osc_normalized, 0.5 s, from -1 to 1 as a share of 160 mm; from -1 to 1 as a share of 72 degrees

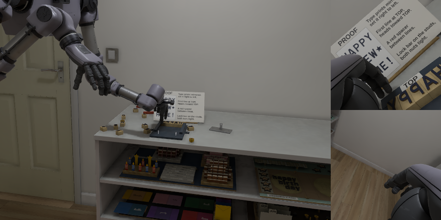R 430 -247 345, 0 0 -100, 100 0 0, 96, tips 15 -12 123, 26 105 124, 5 106 125, -16 106 122, -40 102 103. L 341 480 46, -6 19 -98, 23 -95 -20, 35, tips 14 -21 124, 23 -71 125, 5 -72 125, -12 -43 56, -28 -40 51. Base. Camera 1062 -1072 558, -40 88 -26, 90 42 4

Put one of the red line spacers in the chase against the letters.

[0.000, 0.000, 0.000, 0.000, 0.000, 0.000, -1.00, 0.000, 0.000, 0.000, 0.000, 0.000, 0.000, 0.000, 0.000, 0.000, 0.000, 0.000, 0.000, 0.000, 0.000, 0.000, -0.616, 0.131, 0.118, -0.033, -0.006, -0.001, 0.33, 0.010, -0.011, -0.001, 0.000, -0.008, 0.000, 0.000, 0.020, 0.000, 0.006, 0.013, 0.050, 0.006, 0.013, 0.044, 0.000, 0.000, 0.000]
